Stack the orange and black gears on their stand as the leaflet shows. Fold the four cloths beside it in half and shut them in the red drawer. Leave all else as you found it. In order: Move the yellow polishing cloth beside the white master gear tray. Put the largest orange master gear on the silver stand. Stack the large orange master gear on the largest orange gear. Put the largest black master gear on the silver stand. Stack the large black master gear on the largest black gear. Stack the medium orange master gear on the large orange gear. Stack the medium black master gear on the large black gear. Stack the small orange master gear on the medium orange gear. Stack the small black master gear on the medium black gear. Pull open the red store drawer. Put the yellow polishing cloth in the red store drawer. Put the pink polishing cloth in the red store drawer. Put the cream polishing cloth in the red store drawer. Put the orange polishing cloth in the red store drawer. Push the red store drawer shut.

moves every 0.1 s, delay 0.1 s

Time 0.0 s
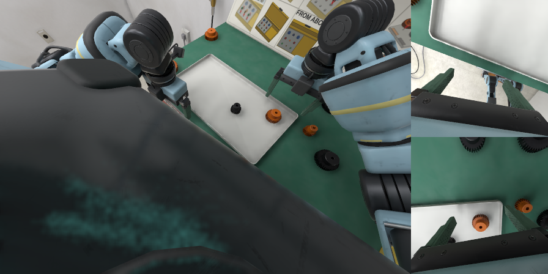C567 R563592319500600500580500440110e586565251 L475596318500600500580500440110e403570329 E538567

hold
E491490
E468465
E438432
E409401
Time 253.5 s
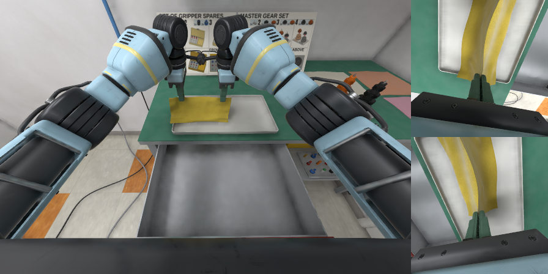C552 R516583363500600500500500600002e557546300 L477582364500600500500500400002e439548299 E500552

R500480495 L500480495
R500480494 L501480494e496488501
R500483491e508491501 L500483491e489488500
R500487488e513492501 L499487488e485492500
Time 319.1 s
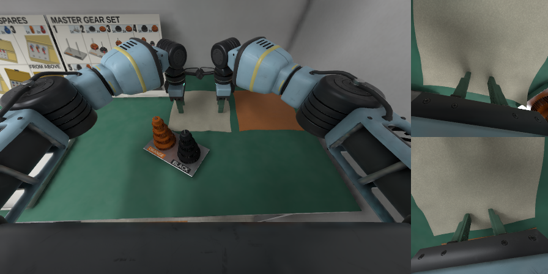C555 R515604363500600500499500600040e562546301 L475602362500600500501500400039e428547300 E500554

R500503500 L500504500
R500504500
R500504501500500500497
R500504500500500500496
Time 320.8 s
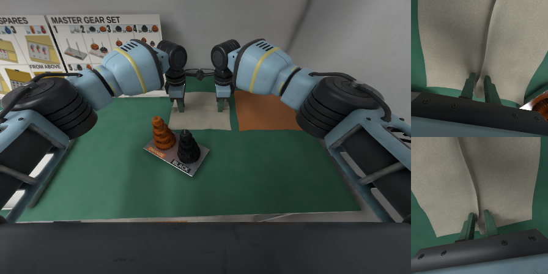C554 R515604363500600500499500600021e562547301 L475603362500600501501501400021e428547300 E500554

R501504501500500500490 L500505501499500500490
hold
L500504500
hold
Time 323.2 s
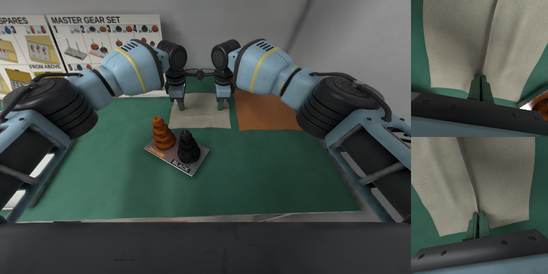C554 R515604363500600501499499600003e562547301 L475603362500600500501500400002e428547300 E500554

hold
hold
R500505500
L500504500
hold
R500504501
L500505500
hold
hold
hold
L500504500
hold
hold
L500505500
hold
hold
hold
L500504500
hold
hold
L500505500
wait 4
L500504500
hold
hold
L500505500
hold
hold
hold
R500502500 L500502500
R501499500 L500499500
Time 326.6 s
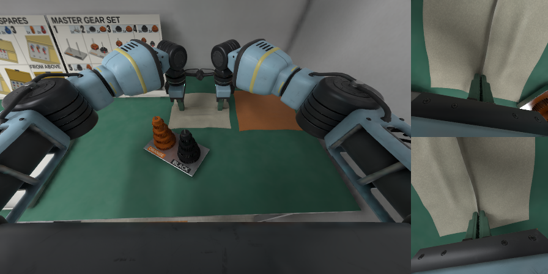C554 R515604363500600501499499600003e562547301 L475603362500600500501500400002e428547300 E500554

R501494501 L500494500
R500487501 L499487500
R499482500499501499500 L499482500
R500480499 L500480501
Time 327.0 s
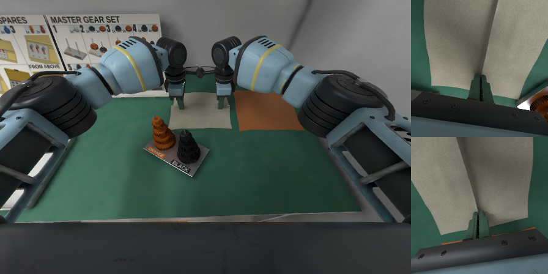C555 R515602363500600500499500600002e563545301 L475600362500600500500500400002e428546300 E500554

R500480500 L500480501
R501480500 L500480500499500501500
R500480500 L500479500
R500479500 L500480500
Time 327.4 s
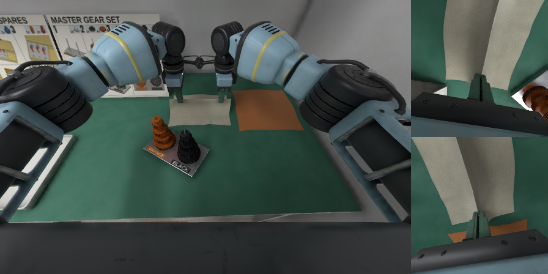C555 R515593363500600499500501600002e562541301 L474591362500600500501500400002e429542300 E500554

R500479500 L500479500
R500480500 L500480500
R500480500 L500479501
R500480500 L500480501
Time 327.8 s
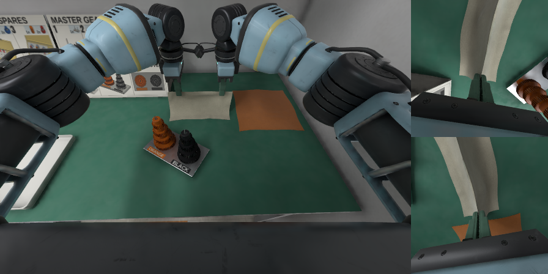C555 R515584363500600500500500600002e561537301 L475582362500600499500499400002e430537300 E500554

R500479500 L500480500e503486499
R500479500 L500479500
R500480500 L500479500
R500481500 L500481500
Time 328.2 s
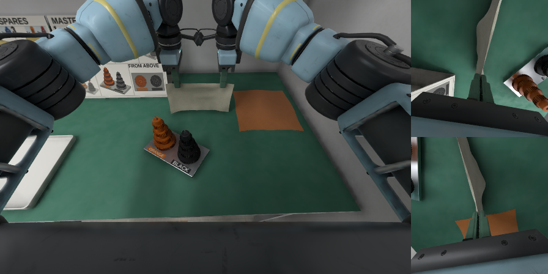C555 R515576363500600500500500600002e559532301 L475574362500600499501499400002e431532300 E500554

R500482500 L500482501
R500484500 L500485501
R500489500 L500489500
R500494500 L500493500
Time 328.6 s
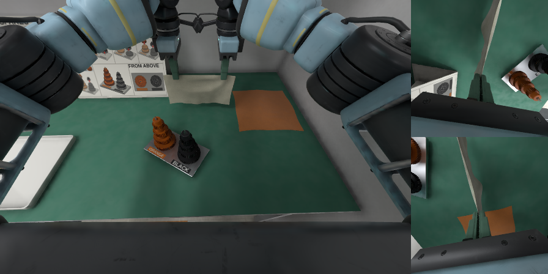C555 R515568363500600499500501600002e557528300 L475566362500600499500499400002e433528300 E500554

R500497500
hold
hold
hold
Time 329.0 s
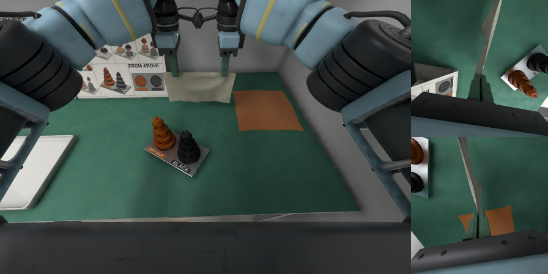C555 R515566363500600499500501600002e557527300 L475564362500600499500499400002e434527299 E500554

hold
hold
hold
hold
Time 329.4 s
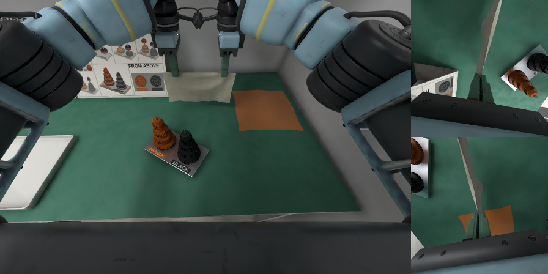C555 R515566363500600499500501600002e557527300 L475564362500600499500499400002e434527299 E500554

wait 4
B499502493
B496505479
B492509461
B489512446
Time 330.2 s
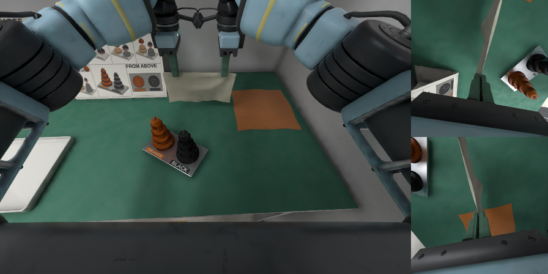C555 R515566363501600499500501600002e557527300 L475565362500600499500499400002e434527299 E500554

R500499499 L500499499501500500500 B488514438
B489515438
B490513444
B492510456
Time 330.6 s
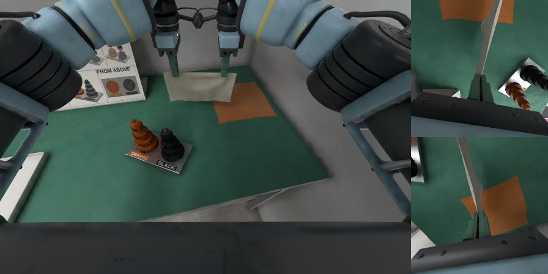C554 R515566363500600500500500600002e556527300 L475564362500600500500500400002e433527300 E500554

B495506473
B496502490
B491497500
L500500500 B480494501
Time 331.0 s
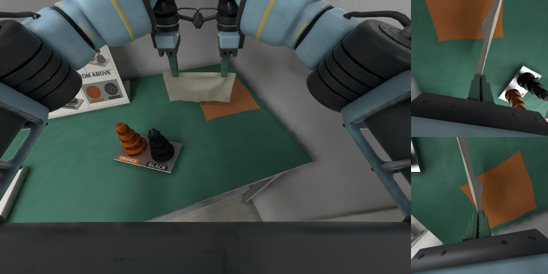C555 R515566363500600499500501600002e557527300 L475564362500600500501500400002e433527299 E500554

B468491500
B457489500
B448487500
B441485499
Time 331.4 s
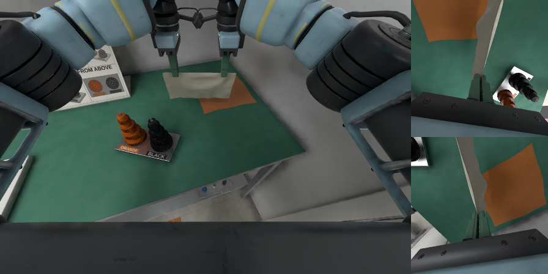C555 R515566363500600499500501600002e556527300 L475564362500600500500500400002e433527299 E500554

B438484499
B437484500
B438484500
B441485499
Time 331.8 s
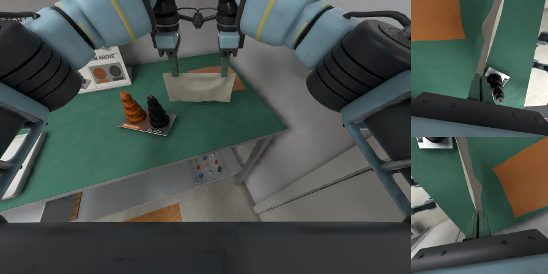C554 R515566363500600499500501600002e556527300 L475564362500600500500500400002e433527300 E500554

B447487499
B456489500
B465491500
B477494500
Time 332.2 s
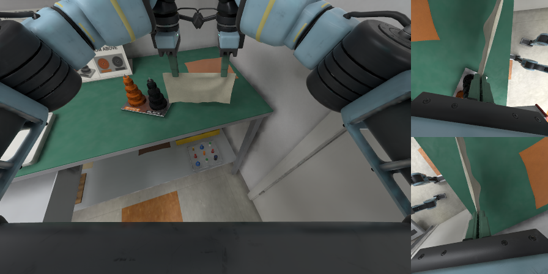C554 R515566363500600500500500600002e556527301 L475564363500600500501500400002e433528300 E500554

B489497500
hold
hold
hold
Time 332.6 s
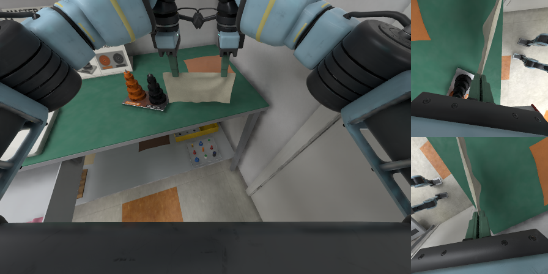C554 R515566363500600500500500600002e557527301 L475564363500600500501500400002e433528300 E500554

hold
hold
hold
hold
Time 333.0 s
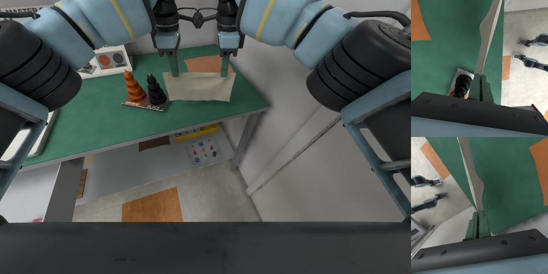C554 R515566363500600499500501600002e556527300 L475564362500600500501500400002e433527300 E500554

hold
hold
hold
hold
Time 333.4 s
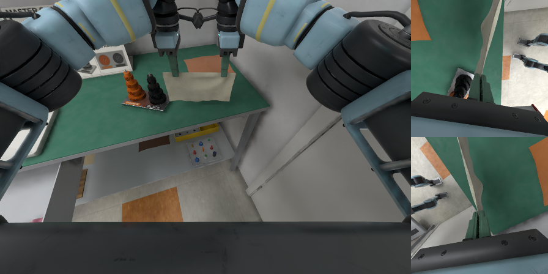C555 R515566363500600499500501600002e557527300 L475564362500600500501500400002e433527299 E500554

hold
hold
hold
hold
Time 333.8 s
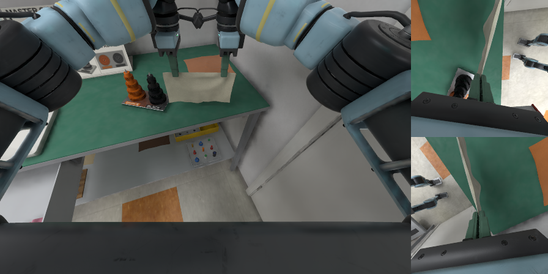C555 R515566363500600499500501600002e557527300 L475564362500600500501500400002e433527299 E500554

hold
hold
hold
hold
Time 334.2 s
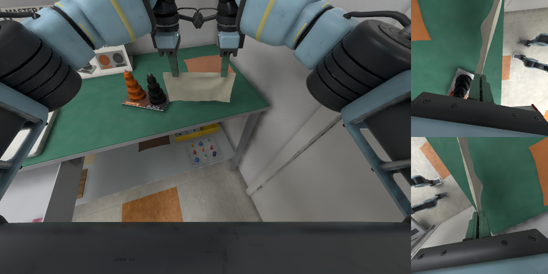C555 R515566363500600499500501600002e557527300 L475564362500600500501500400002e433527299 E500554

hold
hold
hold
hold
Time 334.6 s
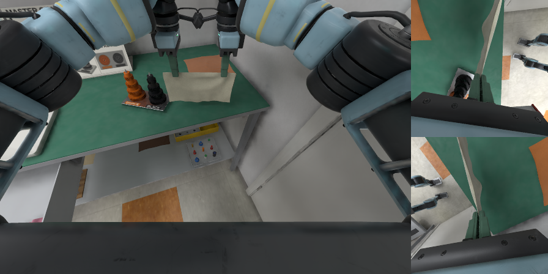C555 R515566363500600499500501600002e557527300 L475564362500600500501500400002e433527299 E500554

hold
hold
hold
hold
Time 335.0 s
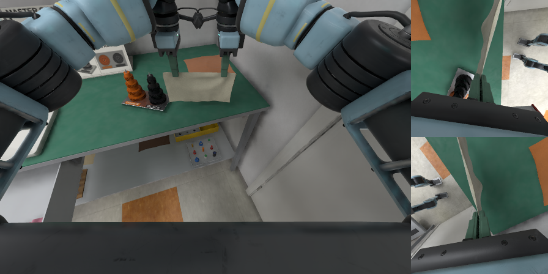C555 R515566363500600499500501600002e557527300 L475564362500600500501500400002e433527299 E500554

hold
hold
hold
B500501500
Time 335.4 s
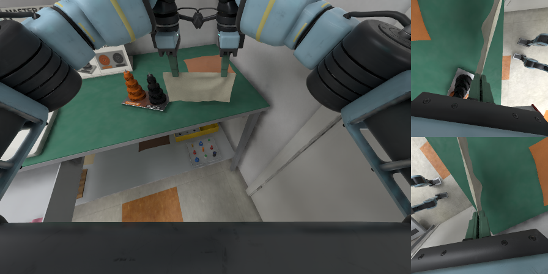C555 R515566363500600499500501600002e557527300 L475564362500600500501500400002e433527299 E500554

B500504501
B499507502
B499510503
B498512504
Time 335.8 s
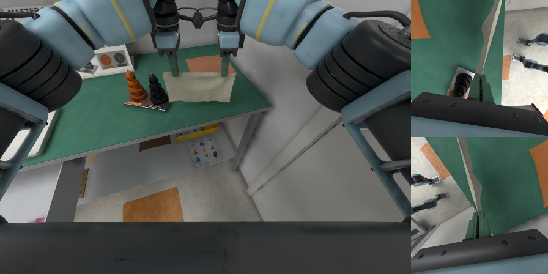C555 R515566363500600499500501600002e557527300 L475564362500600500501500400002e434527299 E500554

B498514505
B498517505
B497520506
B497522507
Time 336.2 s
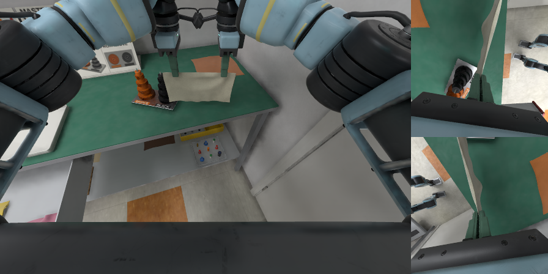C555 R515566363500600499500501600002e557527300 L475564362500600500501500400002e434527300 E500554

B497524508
B496526508
B496529508
B496531509
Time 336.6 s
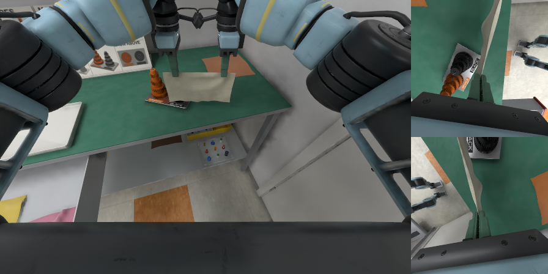C555 R515566363500600499500501600002e558527300 L475564362500600500501500400002e435527300 E500554

B495532510
B495533511
B495535511
B495537511
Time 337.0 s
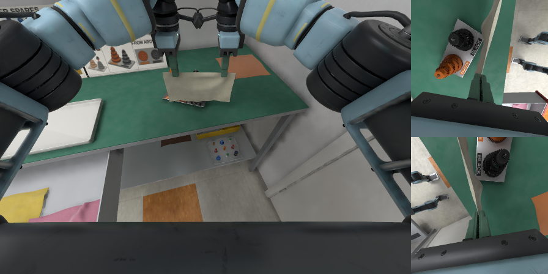C555 R515566363500600499500501600002e559527300 L475564362500600500501500400002e435527300 E500554

B494538512
B494538512
B494539512
B494540512
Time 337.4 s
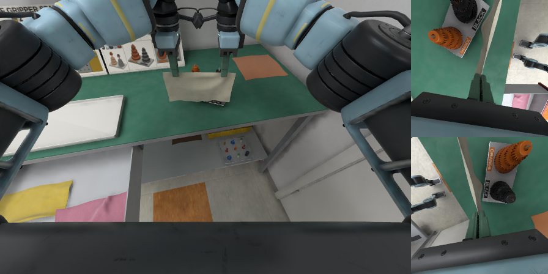C555 R515566363501600499500501600002e559527300 L475564362500600500500500400002e436527300 E500554

B494540512
B494540513
B494540513
B495541513
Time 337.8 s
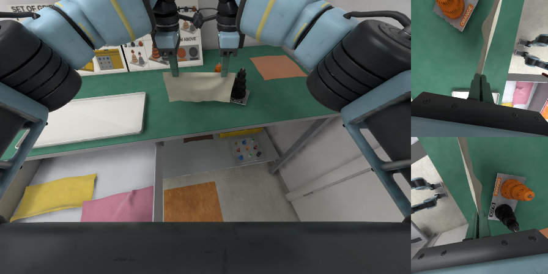C555 R515566363501600499500501600002e559527300 L475564362500600500500500400002e436527300 E500554

B495540512
B494539512
B494538512
B494538511
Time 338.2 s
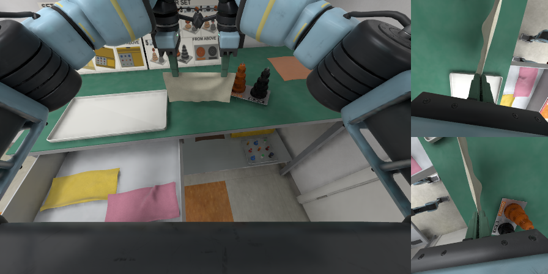C555 R515566363501600499500501600002e559527300 L475564362500600500500500400002e436527300 E500554

B495537511
B495536511
B495534511
B495532510
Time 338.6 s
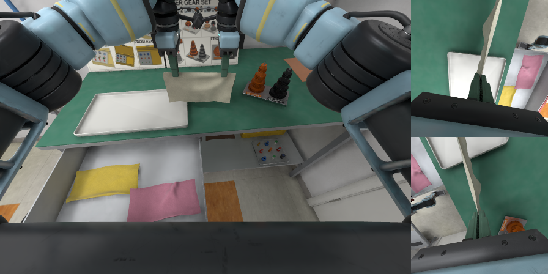C555 R515566363501600499500501600002e559527300 L475564362500600500500500400002e436527300 E500554

B496530509
B496528509
B496527508
B497525508
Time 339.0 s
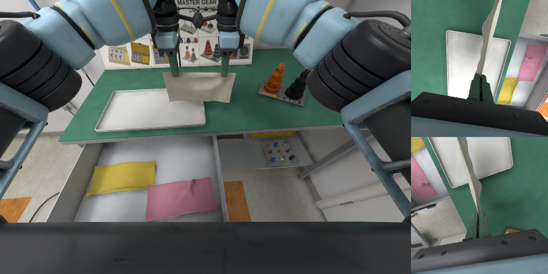C555 R515566363501600499500501600002e558527300 L475564362500600500500500400002e435527300 E500554

B497522507
B497520506
B497517505
B498515505
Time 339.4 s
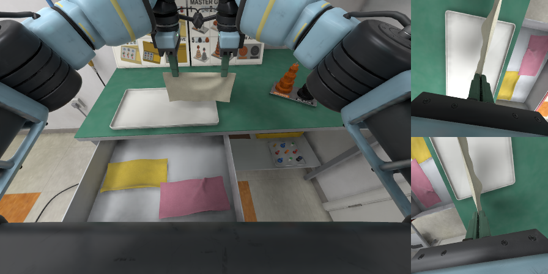C555 R515566363501600499500501600002e558527300 L475564362500600500500500400002e434527300 E500554

B499512504
B499510503
B499507502
B499504501
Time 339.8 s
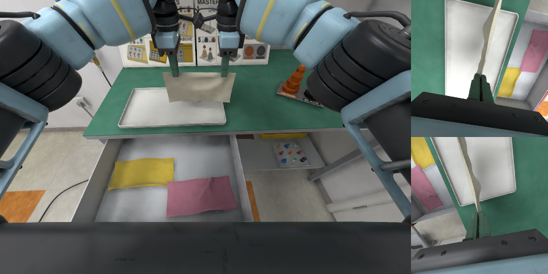C555 R515566363501600499500501600002e557527300 L475564362500600500500500400002e434527299 E500554

hold
hold
hold
hold
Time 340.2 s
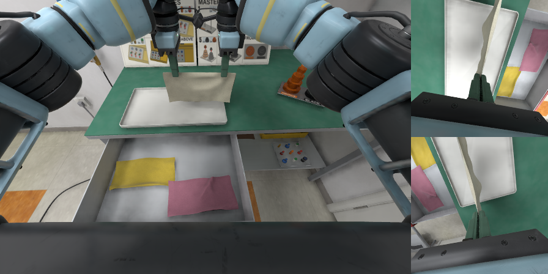C555 R515566363500600499500501600002e556527300 L475564362500600500500500400002e433527299 E500554

hold
hold
hold
hold
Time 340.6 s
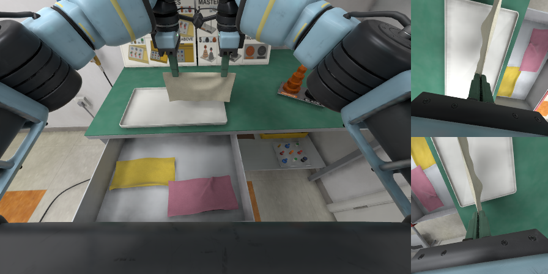C555 R515566363500600499500501600002e557527300 L475564362500600500500500400002e433527299 E500554

hold
hold
R500500497 L500500497
R500500493 L500501493
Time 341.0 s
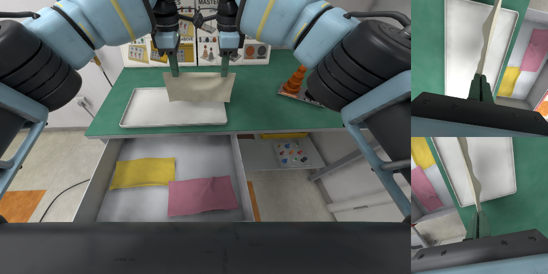C555 R515566363501600499500501600002e557527300 L475564362500600500500500400002e433527299 E500554

R501501488 L500501487
R500502482 L500501481
R501502477 L501502477
R501502475500499500500 L501502474
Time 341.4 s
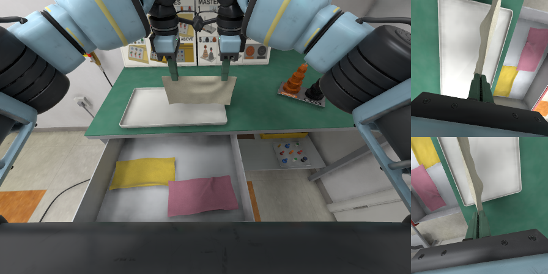C555 R515567357501600500500500600002e564529301 L475565356500600500500500400002e427529299 E500554

R501501474 L500502472
R501501473e523499497 L500502472e478502495
R501502472e523493496 L501502472e482495495
R501502473e520495496 L501502473499499500500e483494494
